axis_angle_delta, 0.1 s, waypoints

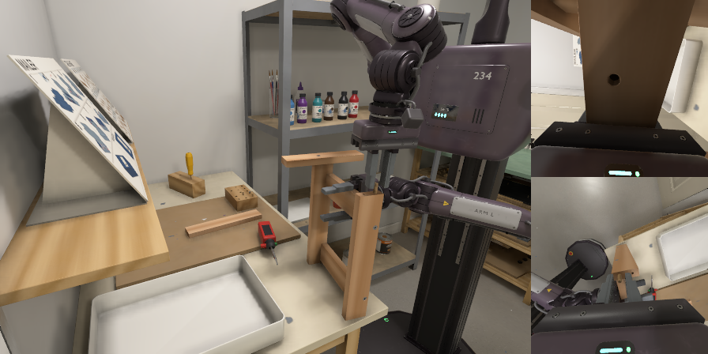R 485 6 349, -1 -3 -100, 87 -50 0, 20. L 499 -105 259, 94 -34 -2, -1 1 -100, 59. Base. Camera 1003 311 574, -57 -74 -36, -79 61 -1

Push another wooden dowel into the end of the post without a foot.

right position: 0.0 0.0 0.9; rotation: 0.36 -0.90 0.24 0.4
left position: -0.1 0.2 -1.3; rotation: 0.99 0.10 -0.01 0.8; gripper: 4.9
base: 0.0 0.0 0.0
